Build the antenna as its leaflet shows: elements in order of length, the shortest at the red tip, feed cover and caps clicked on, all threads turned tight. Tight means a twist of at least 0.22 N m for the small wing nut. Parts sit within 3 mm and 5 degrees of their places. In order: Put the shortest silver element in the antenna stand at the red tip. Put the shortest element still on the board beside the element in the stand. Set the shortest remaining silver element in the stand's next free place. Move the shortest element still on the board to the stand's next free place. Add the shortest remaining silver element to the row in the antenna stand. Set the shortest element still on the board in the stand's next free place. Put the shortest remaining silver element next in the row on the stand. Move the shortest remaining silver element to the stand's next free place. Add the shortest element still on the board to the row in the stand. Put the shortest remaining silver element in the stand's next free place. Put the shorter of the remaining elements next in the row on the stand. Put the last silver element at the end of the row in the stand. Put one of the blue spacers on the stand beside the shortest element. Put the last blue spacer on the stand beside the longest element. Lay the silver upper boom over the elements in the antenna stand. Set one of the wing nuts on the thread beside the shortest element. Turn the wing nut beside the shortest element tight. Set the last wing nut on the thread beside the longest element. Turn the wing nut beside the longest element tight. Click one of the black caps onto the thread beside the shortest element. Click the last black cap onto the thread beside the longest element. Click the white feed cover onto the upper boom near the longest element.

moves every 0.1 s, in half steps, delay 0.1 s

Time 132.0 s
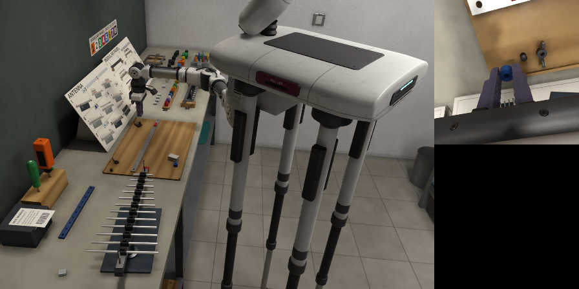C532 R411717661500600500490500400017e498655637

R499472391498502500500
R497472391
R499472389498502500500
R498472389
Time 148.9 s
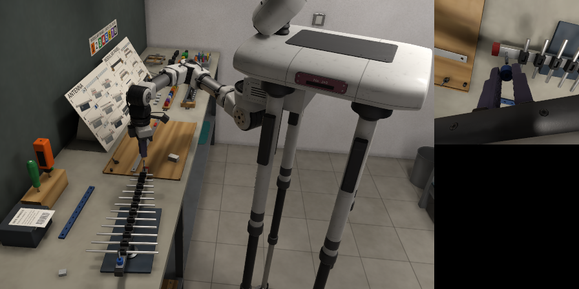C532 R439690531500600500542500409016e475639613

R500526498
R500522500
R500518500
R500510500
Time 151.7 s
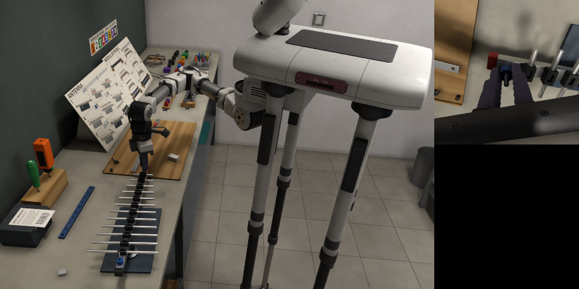C532 R440704531500600500542500409016e475647614

R500514500
hold
hold
R502504500500500498510
R502504500500500500508
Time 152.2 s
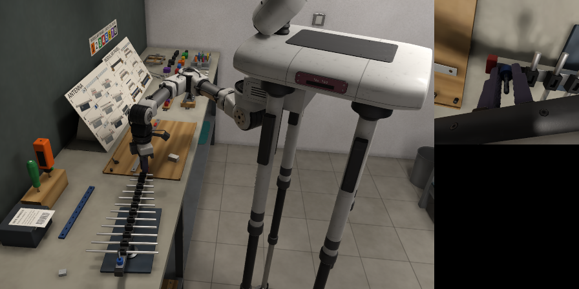C532 R440707531500600500542500409016e474648614

hold
R500502500500500500500
R500490500
R500472500
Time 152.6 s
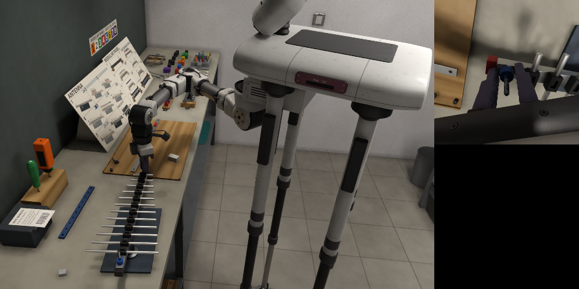C532 R440707531500600500542500409024e475648614

R495446503500496500500e503468503
R490426510500488500500e506458501
R481422520502478500506
R473432531500468500500
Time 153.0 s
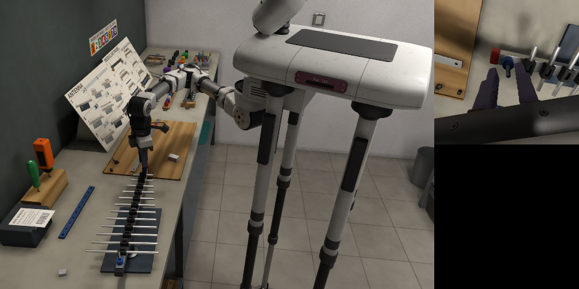C532 R439697531500600500545500411024e475643614

R464448541500462500500
R456464550500460500500
R452476553500460500500
R449484554502460500500e512500511
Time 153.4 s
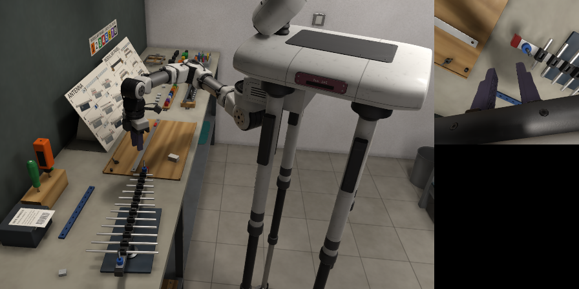C532 R432685540500600500566500425030e478640616

R457508548502458500500e508506508
R470540534502458500500
R481566520500460500500
R489574512500460500500
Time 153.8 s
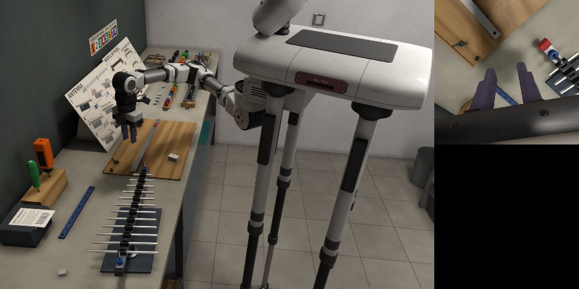C532 R424687549500600500585500448030e480643618

R494576507500460500500
R497578503500460502500e505538503
R498580502500464502500e505534503
R498580502502470502500
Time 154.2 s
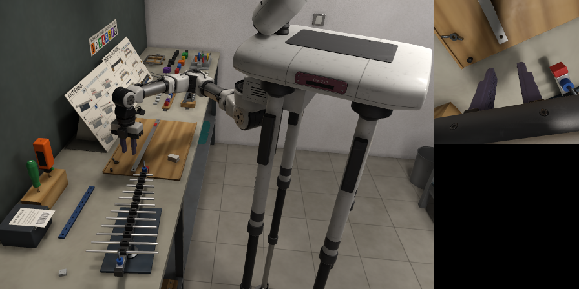C532 R422703551501600500597499475030e481652619

R500574500502480500500
R500558500500490500500
R500538500
hold
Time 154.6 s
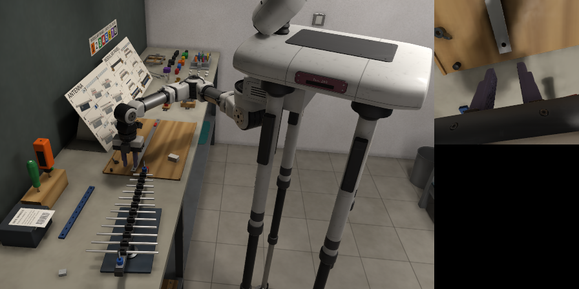C532 R422718551500600500600500490030e481660619

hold
hold
hold
R501500516
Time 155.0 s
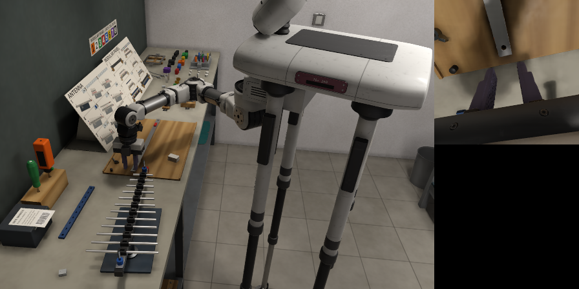C532 R422720551500600500600500490030e481661619

R502500537
R505502562e542494532
R509502582e552490536
R509500598
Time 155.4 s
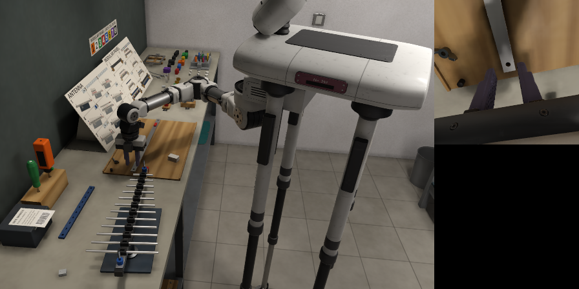C532 R423720561500600500600500490030e486660622

R510500605
R510500606
R510502606e562496528
R510502606e560488525
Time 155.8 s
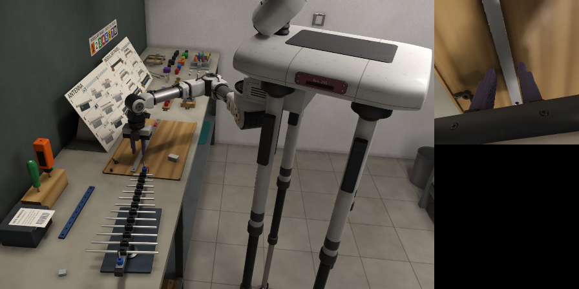C532 R425720582500600500600500490030e500660630

R510502606
R509500600
R507500590
R506500569
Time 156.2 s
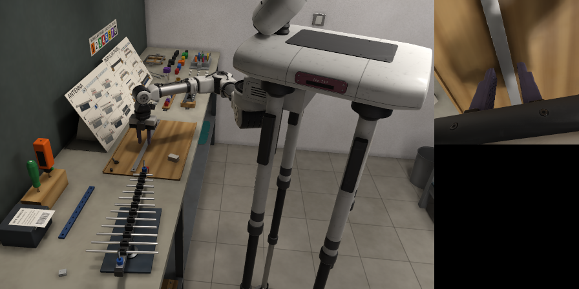C532 R428721603500600500600500490030e511659634

R504500546
R502500521
hold
R500502500
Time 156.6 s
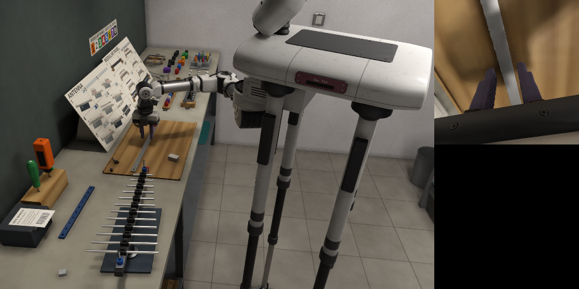C532 R428721612500600500600500490030e515659635

hold
R500502500
R500514500
R498528500e502506500
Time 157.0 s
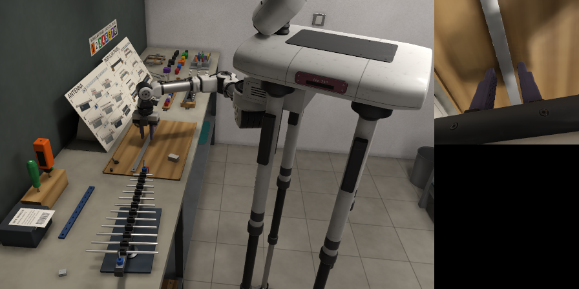C532 R428721612500600500600500490030e515659635

R498536500
R500532500502500500500
R500520500
hold
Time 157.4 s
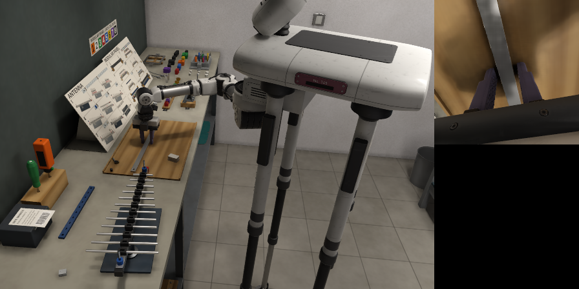C532 R428728612500600501600500490031e515661635

R500504500
R500504500500500500470
hold
hold
hold
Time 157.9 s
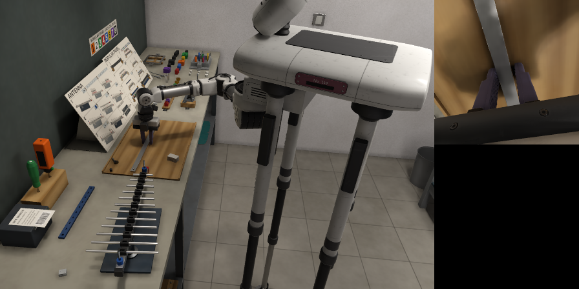C532 R428728612500600500600500490019e515662635

hold
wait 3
R500486500
R500466498
R500434490
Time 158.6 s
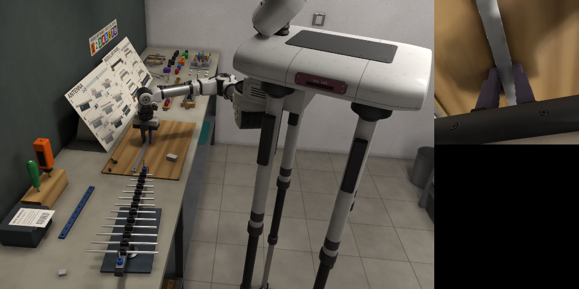C532 R428726612500600501600500490019e515661635

R502410480e498454502
R504402464e490450500
R506410444500498500500e484452499
R509428422
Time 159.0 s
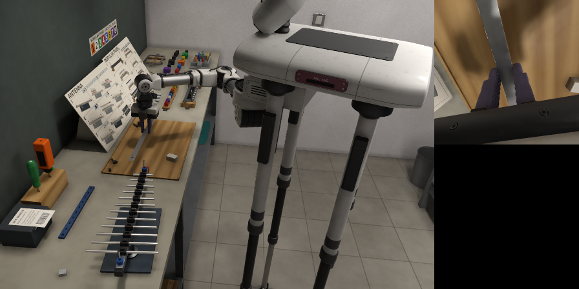C532 R429709606500600501599500490019e515653635

R509440410500496500500
R512460398e462480488
R511474394498496500500e456482484
R511482392e447484478
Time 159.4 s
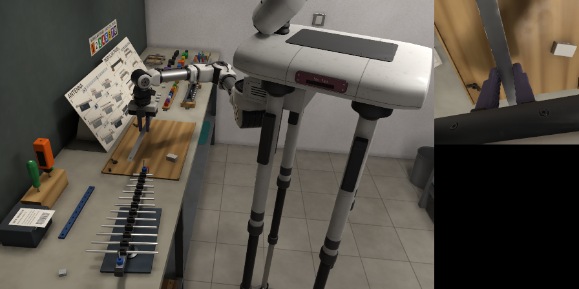C532 R430698587500600501600501492019e509647634

R512484390e444486476
R512484390500496500500e437488470
R512484390e434486465
R512486390e433484461
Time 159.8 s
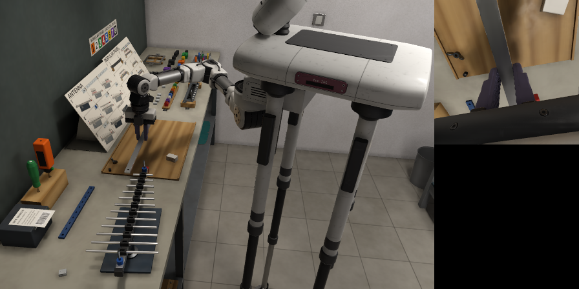C532 R432694564500600501600500494019e497644629

R512486390498498500500e430486454
R512486390498496500500e429482448
R512488390
R512490390500496500500
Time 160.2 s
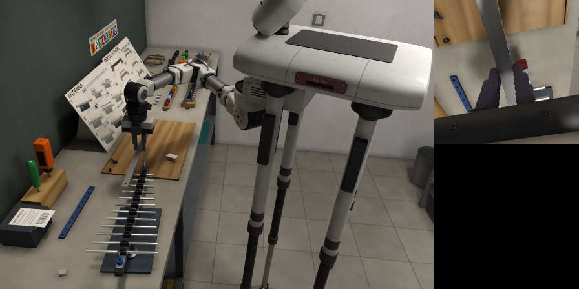C532 R434692541500600501600500496019e482641620

R512490390
R512490390e432486420
R512492390498498500500e438482417
R512494390498496500500
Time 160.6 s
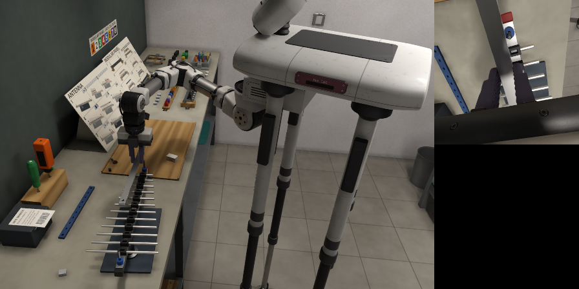C532 R436690518500600501600500497019e467638605

R512496390
R512498390500496500500
R514498390e458492403
R512500396e466492404
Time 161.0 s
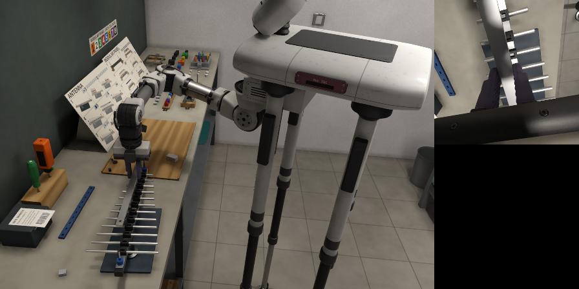C532 R438689495500600501600500500019e455636586

R510502406e474498414
R506510434e483504437
R504518464e492508472
R501516488e497506493
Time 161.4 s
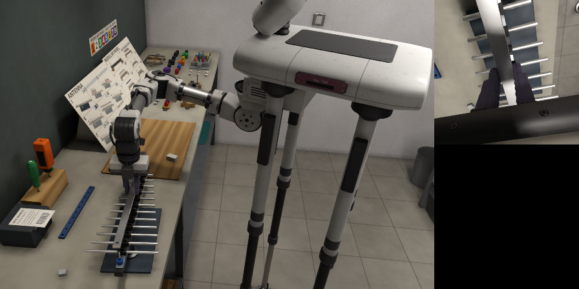C532 R440691478500600501600500500019e449635568

R500506498
hold
hold
R502502500498498500500
R502506500
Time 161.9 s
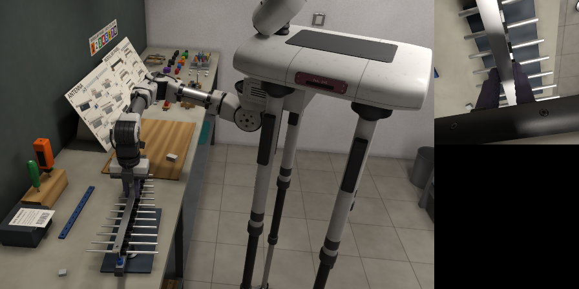C532 R440692477500600501600500500019e448636566

R502510500
R500514500
R500516500
R500514500
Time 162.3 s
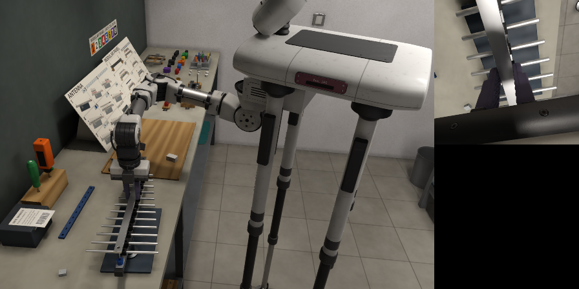C532 R440695477500600500600500501019e448638567

hold
R500502502
hold
hold
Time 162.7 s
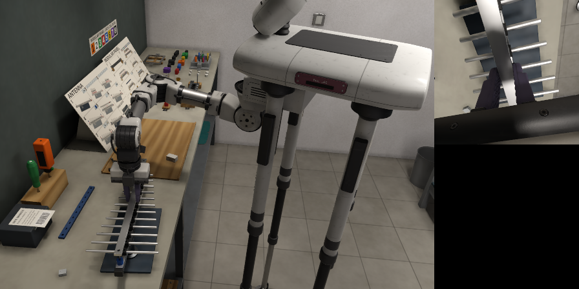C532 R440697477500600500600500501019e448639567

R500512500
R502526500
R502534500
R500530502
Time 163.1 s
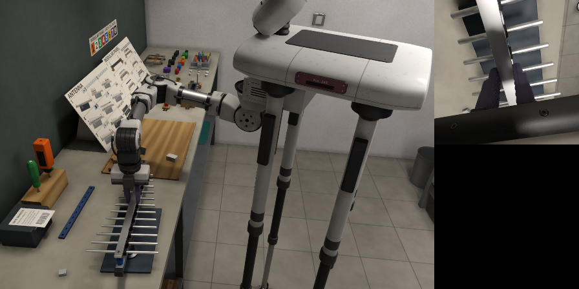C532 R440699477500600500600500501019e448640567

R500518500
hold
hold
R502508500e501496504
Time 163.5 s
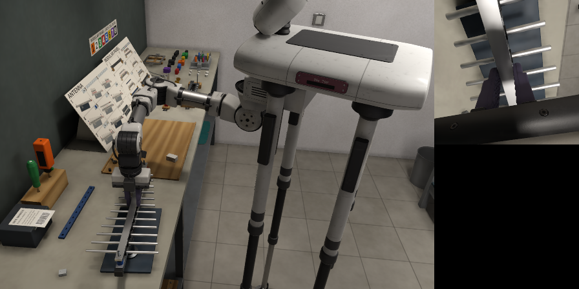C532 R440702477499600500600501501020e448642567

R504502501
R502500500
R498500502
hold
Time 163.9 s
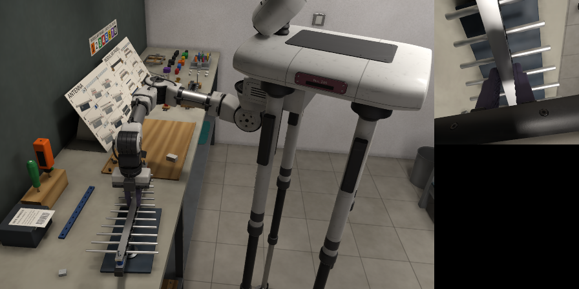C532 R440702477500600500600500501019e448641567

R499500504
R502500500
R500500498
hold
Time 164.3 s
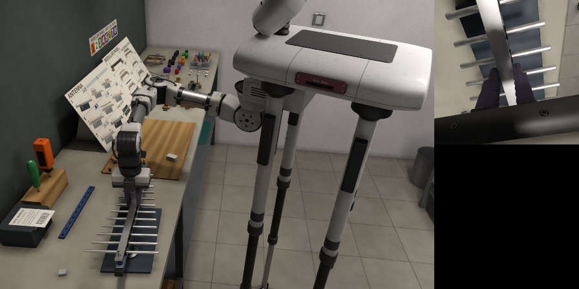C532 R440702477500600500600500501019e448641567

R500502500
R500508502
R500514502
R502512502
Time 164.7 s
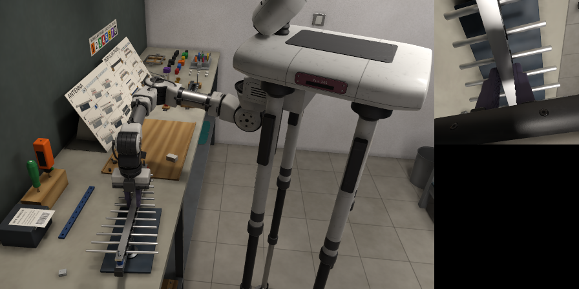C532 R440703477500600499600500501020e448642568

hold
hold
R502502500500500500510
R502502500500500500506
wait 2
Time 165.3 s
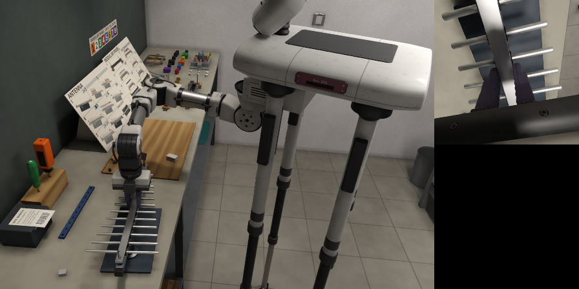C532 R440703477499600500600501501019e448642567

hold
hold
R500490502
R497472503
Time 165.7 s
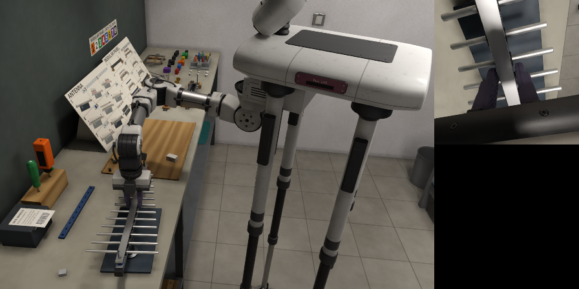C532 R440704477500600500600500501026e448642567

R491462525
R479464557500504500500e516480550
R469478585500514500500e525482575
R466492599500526500500
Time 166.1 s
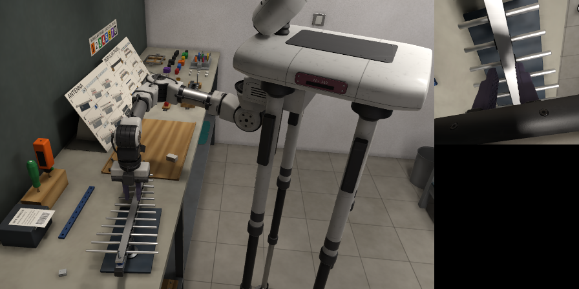C532 R438697483500600500600500500025e450639573

R463502603500534498500
R463504603500538498500
R464504601500540500500e541498574
R466504599500540500500e545494573
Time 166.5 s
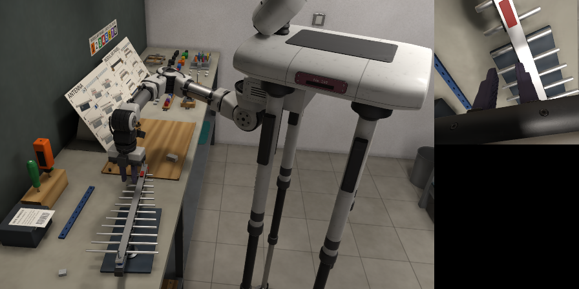C532 R432697504500600500597500478025e457639591

R466504599500540500500
R464506599502540500500
R464506599502540500500
R468504600500540500500e548500553
